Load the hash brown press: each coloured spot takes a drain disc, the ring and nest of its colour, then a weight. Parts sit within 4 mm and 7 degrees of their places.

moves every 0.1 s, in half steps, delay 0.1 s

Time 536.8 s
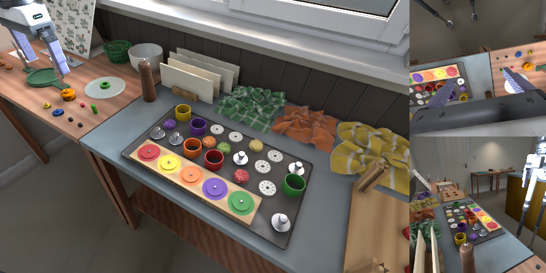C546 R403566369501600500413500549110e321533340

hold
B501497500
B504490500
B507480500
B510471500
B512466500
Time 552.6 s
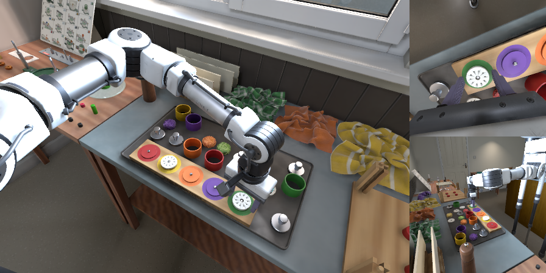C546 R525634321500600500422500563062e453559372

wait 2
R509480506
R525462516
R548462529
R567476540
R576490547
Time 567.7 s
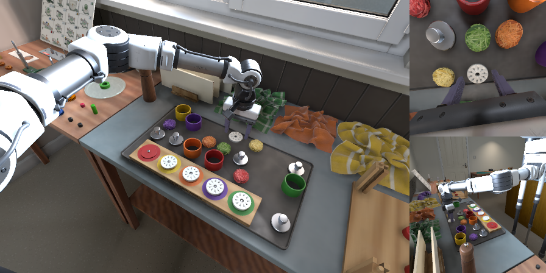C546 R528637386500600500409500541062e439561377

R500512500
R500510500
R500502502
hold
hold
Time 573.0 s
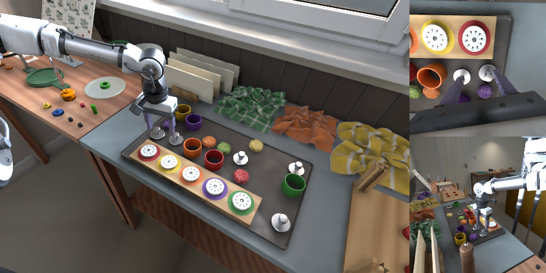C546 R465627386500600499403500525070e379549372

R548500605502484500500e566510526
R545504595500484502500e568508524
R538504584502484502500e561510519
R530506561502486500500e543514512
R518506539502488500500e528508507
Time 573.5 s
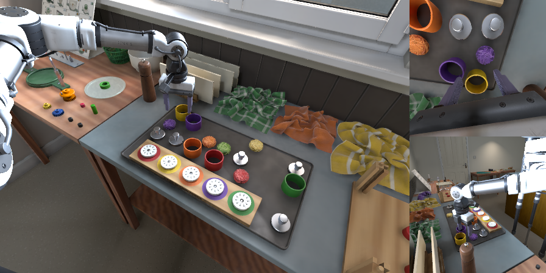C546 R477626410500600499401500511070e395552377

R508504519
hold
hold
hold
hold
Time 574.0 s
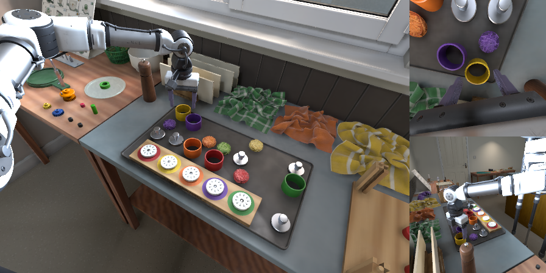C546 R478627414500600500400500507070e397553378

R500512500
R500524498
R502530498
R502526498500500500485
R500518500
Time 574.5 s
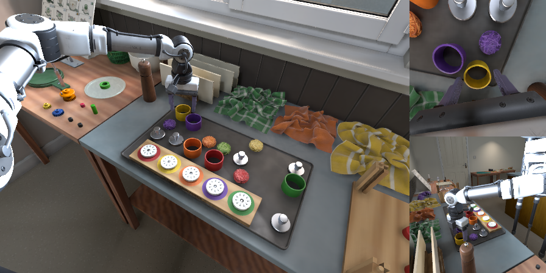C546 R479632413500600500400500507070e397556378

hold
R500502500
hold
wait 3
R500482500
R500462500
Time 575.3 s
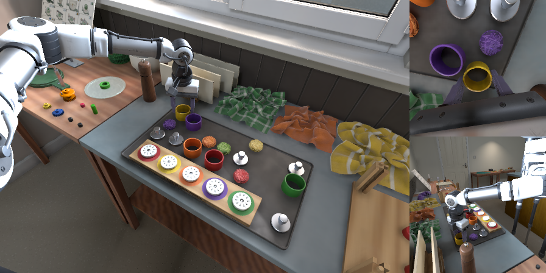C546 R478632413500600500400500507058e397556378

R499446496e493464497
R498446490
R497452472
R496462448
R492474424
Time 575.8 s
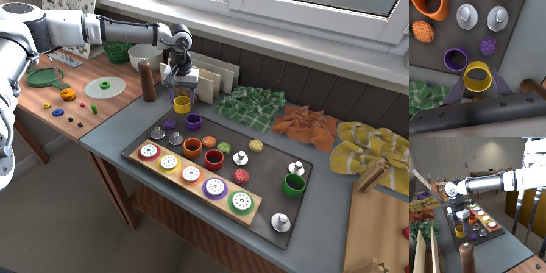C546 R478620407500600500400500507058e394548377

R491484408e470476490
R489496400e470482490
R488502396e474488491
R488508396e476498492
R491510398e485496495
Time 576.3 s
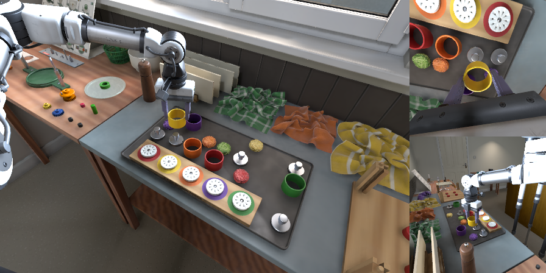C546 R475619382500600501400500507058e386545374

R491514398e491500498
R489514398e496498499
R490514404e502502502
R490514416498500498500e504504501
R495512440
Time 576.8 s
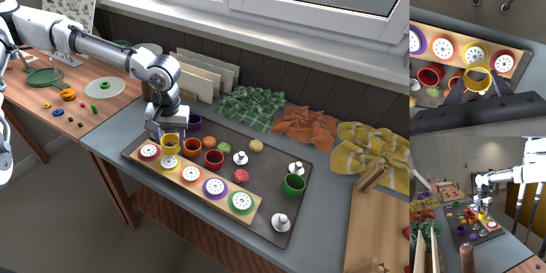C546 R473622359500600501400500507058e386544374

R495510464
R499504484
R499502494
hold
hold
R500508502
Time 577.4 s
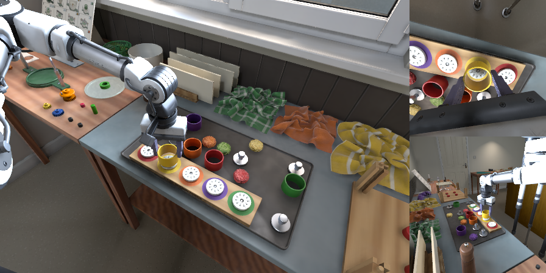C546 R472624352500600500400500507058e386545374

R500516502
R500522500
R500522500
R500518500
R500514500500500500512
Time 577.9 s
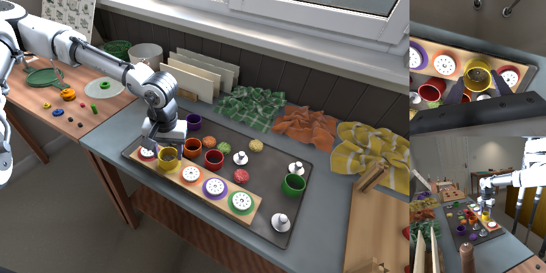C546 R472629353500600500400500507058e387548375

hold
hold
hold
hold
hold
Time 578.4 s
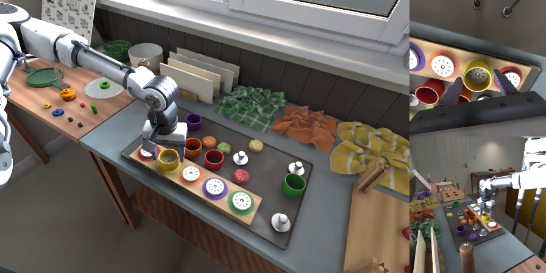C546 R472630353500600500400500507070e387549375

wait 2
R502480502
R505460505
R515458515e512472500
R528472527
R544490540
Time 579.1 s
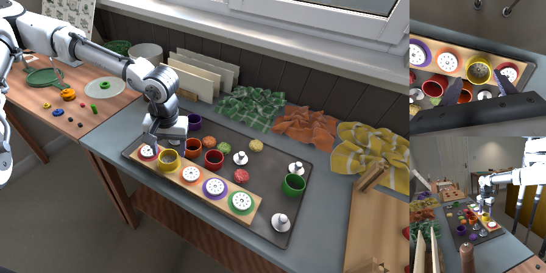C546 R474623355500600500400500507070e389545375

R556504550
R559514552
R551520545
R537522534502500500500e534510508
R523520522
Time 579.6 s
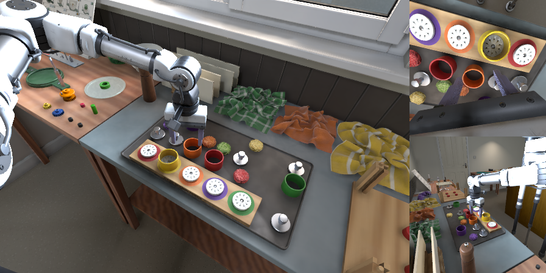C546 R488625366500600499400500507070e400549378

R510512510
hold
hold
hold
R500512500
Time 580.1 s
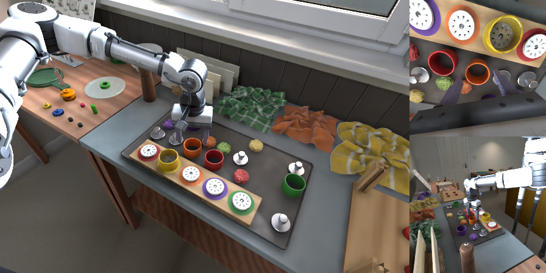C546 R490627368500600500400500507070e401549378

R500524500
R500530500
R500526500500500500485
R500518500
R500508500
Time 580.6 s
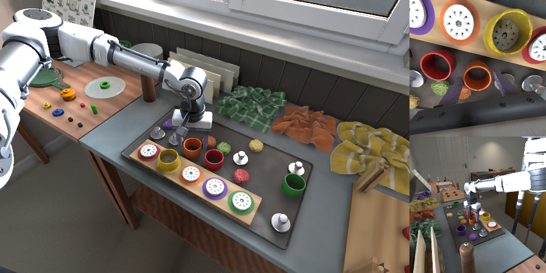C546 R490633368500600500400500507070e402553379

R500502500
hold
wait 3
R501482494
R501462485e500474498
R501446471e502464498
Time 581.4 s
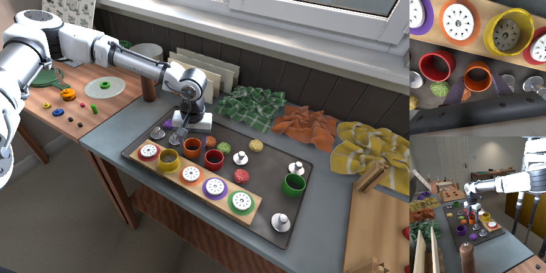C546 R490631367501600500400501507058e402551379

R498442458
R500446447
R499458441
R501474439
R501492439e521490502
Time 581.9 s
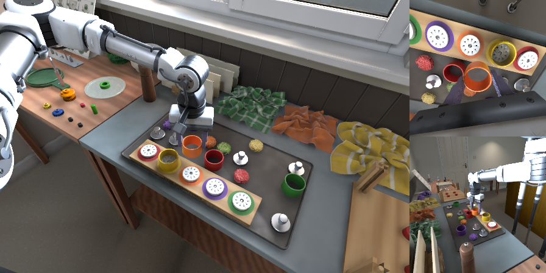C546 R490618355501600500400501507058e403545378

R499510443e527498501
R501522451
R500530465
R500528478
R500518488
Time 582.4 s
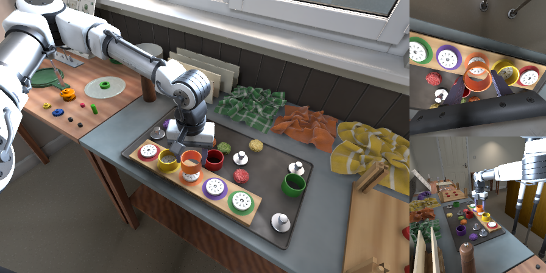C546 R490623343500600500400500507058e409546379

hold
hold
hold
R500506502
R500514502
R500520500
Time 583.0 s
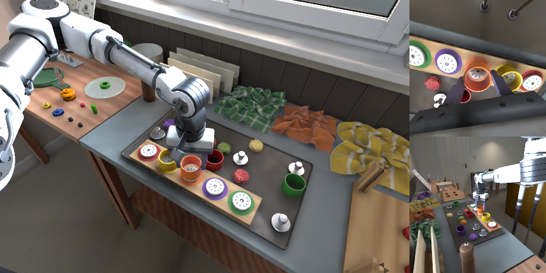C546 R490625342500600500400500507058e409547379

R500522500
R500520500
R500514500500500500512
R500508500
hold
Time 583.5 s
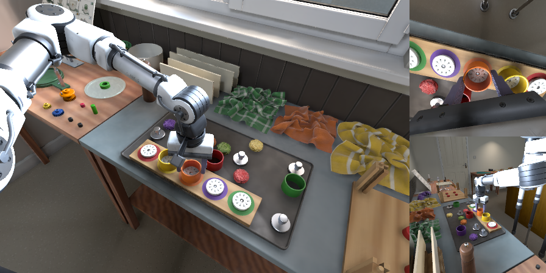C546 R490630342500600500400500507058e410550379

hold
hold
hold
hold
hold
R502478502e504480497
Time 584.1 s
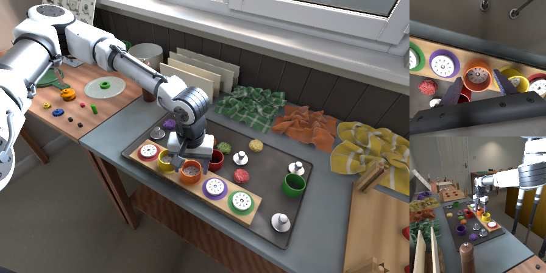C546 R490630342500600500400500507070e410551379

R505458505
R517456513
R529472523
R544490537
R553504545
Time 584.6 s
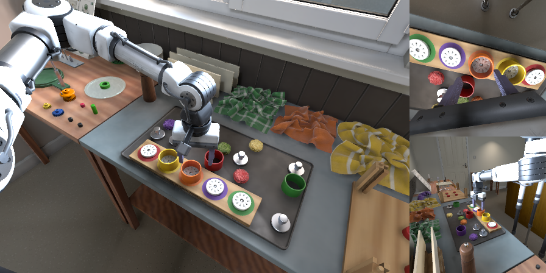C546 R495622347500600500400500507070e412547379

R556516546e541512502
R551522541e545508500
R537522532502500500500e531512500
R522520518e518516501
R510512508
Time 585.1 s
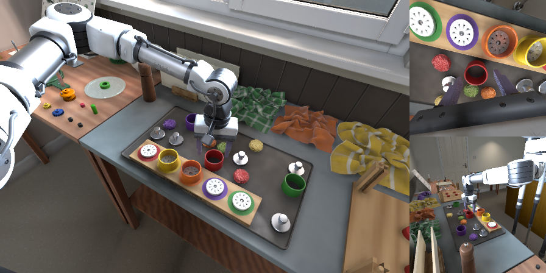C546 R506627356500600500400500507070e421550380

hold
hold
hold
R502512500
R502524502
R500530500
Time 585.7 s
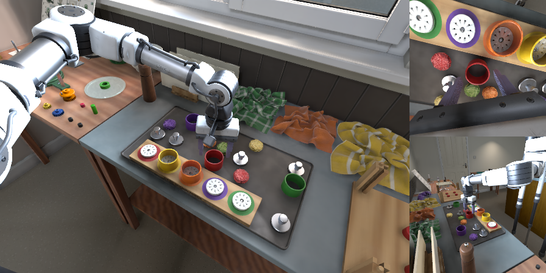C546 R507629356500600500400500507070e422552380

R500526500500500500486
R500516500
R500508500
hold
hold
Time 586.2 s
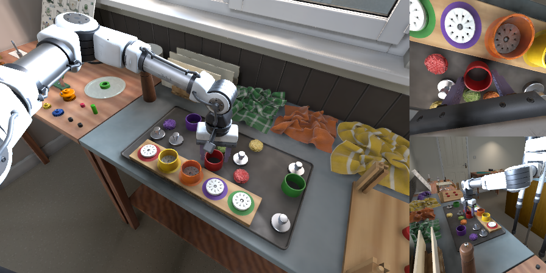C546 R507633356500600500400500507058e422554380

hold
R500502500500500500497
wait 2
R498478500
R492456501
R476438504
R456432506
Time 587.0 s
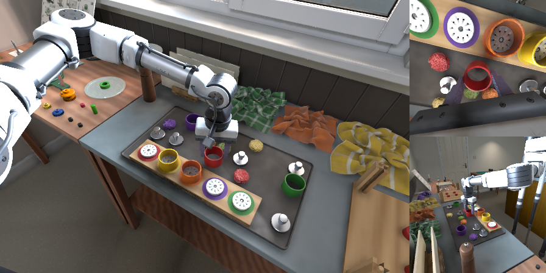C546 R505626356500600500400500507058e419551380

R433436511
R415446512
R405462512e401474482
R403476512e394474475
R402490510
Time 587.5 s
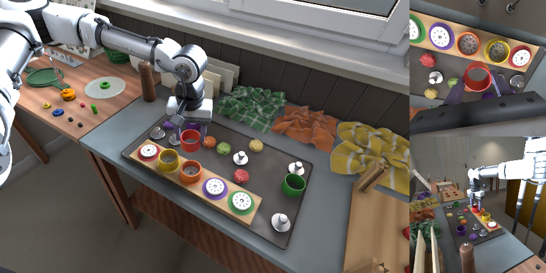C546 R483614359501600500400501507058e395543376

R403498512
R405512512
R408520511
R423530511e427508461
R442536507e445508470
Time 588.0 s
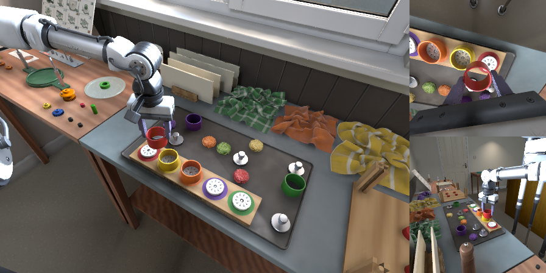C546 R461616362500600500400500507058e374544368

R466538504
R486536501
R496524501
hold
hold
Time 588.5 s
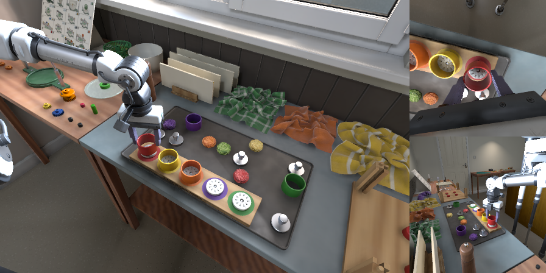C546 R455624363500600500400500507058e366547364

hold
R498504500
R498512500
R498520500
R500524500
R500520500
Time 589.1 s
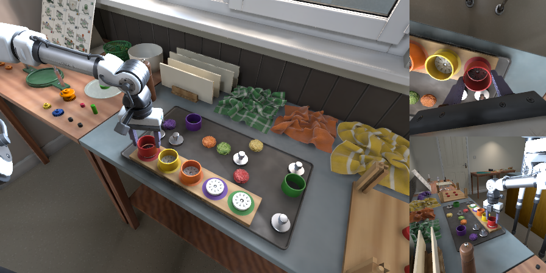C546 R454627363500600500400500507058e366549364

R500514500500500500512
hold
hold
hold
hold
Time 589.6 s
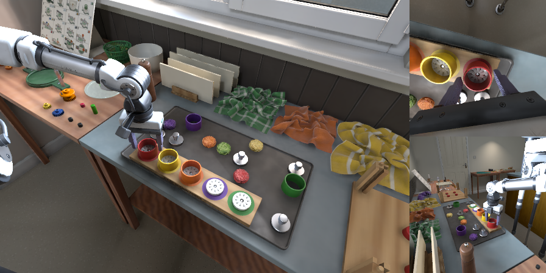C546 R454630363500600500400500507070e366550365

hold
R503480504
R505462507
R518460519e516476507
R533470534e530482517
R551482553e548494528
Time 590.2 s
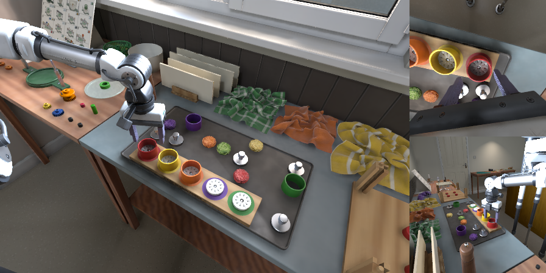C546 R457623366500600500400500507070e367547365

R562492568e561502533
R569502574e570510536
R571510576e571514533
R572516578e575520531
R572518578e574522527
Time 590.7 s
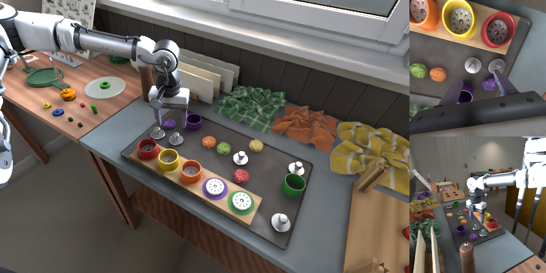C546 R476623386500600500400500507070e387549375

R566518571e575518522
R557520563
R541518545
R526514530
R511508514
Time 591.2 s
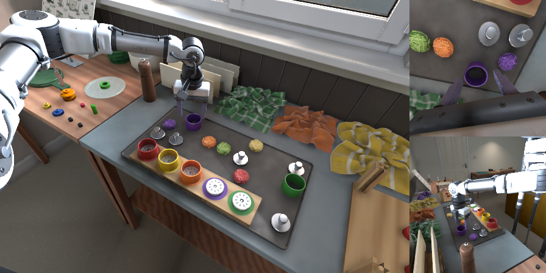C546 R489627400500600499400500507070e402554379

hold
hold
R500500500
R500502500
R500512500
R500524500
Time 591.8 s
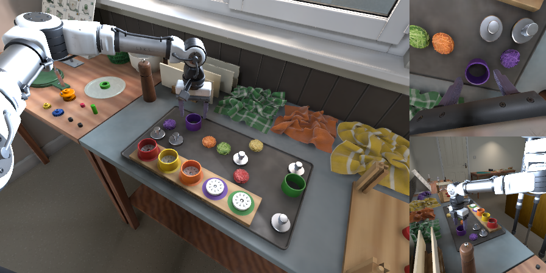C546 R489627400500600500400500507070e402554379

R502530500
R502526500500500500485
R500516500
R498508500
hold
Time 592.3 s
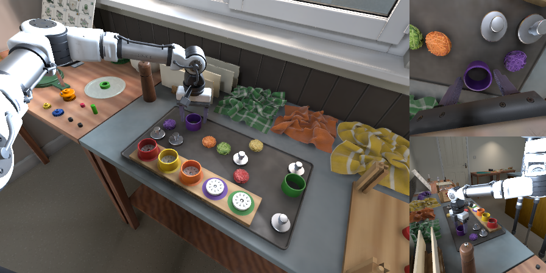C546 R489633400500600500400500507060e403558379

R500502500
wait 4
R499494496e502488502
R502484491
R507474474
R513468453
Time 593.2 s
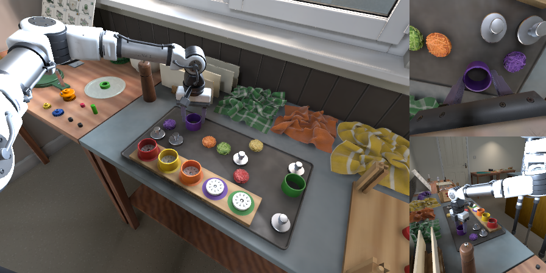C546 R489632399500600500400500507058e403556379

R518468425
R525466406
R527466395e523476502
R527468393e531476502
R528470391e535478502
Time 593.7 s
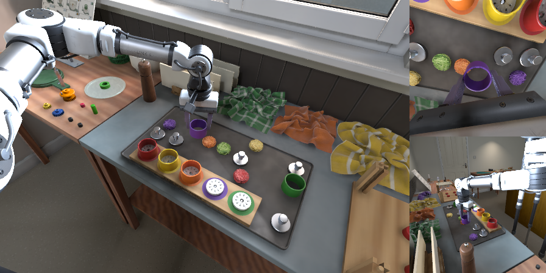C546 R495623377500600500400500507058e406550379

R529472393e545484502
R529476393e551484500
R529480393
R527492393
R526500399
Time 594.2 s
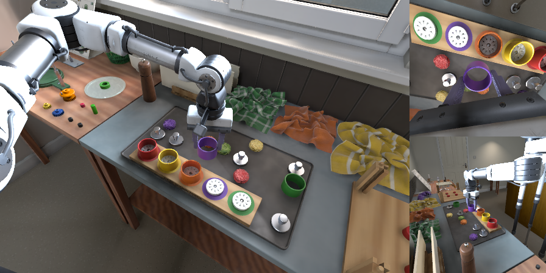C546 R503617349500600500400500507058e420547379

R522514414
R516526436
R509532464e534512496
R503532483
R501520494
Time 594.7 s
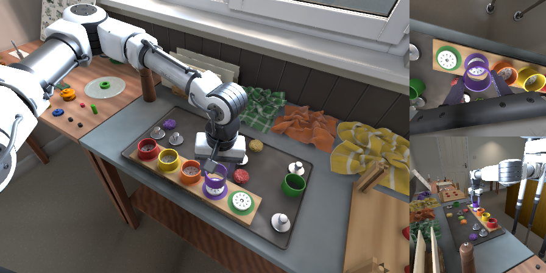C546 R507621332500600500400500507058e430549379

hold
hold
hold
R500506502
R500514502
R500520500
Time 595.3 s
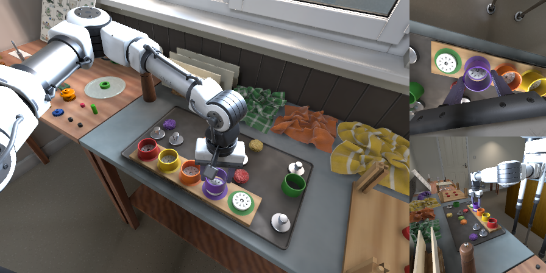C546 R507625332500600500400500507058e431551379

R500522500
R500520500
R500514500500500500513
R500508500
hold
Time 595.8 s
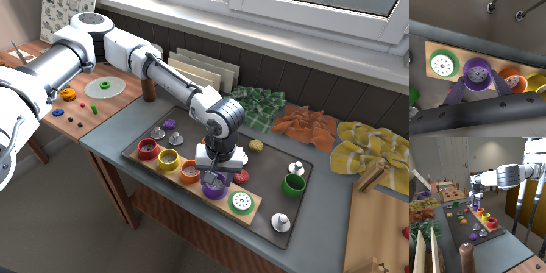C546 R507629332500600500400500507058e431554379

hold
hold
hold
R502476502
R508454500e506470497
R525454501
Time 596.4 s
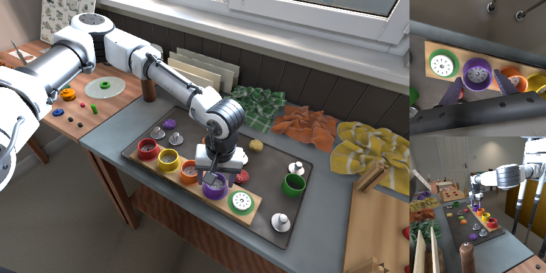C546 R507627332500600500400500507071e432551378

R545468502
R570484503
R587492506
R594500504e581504475
R597506506
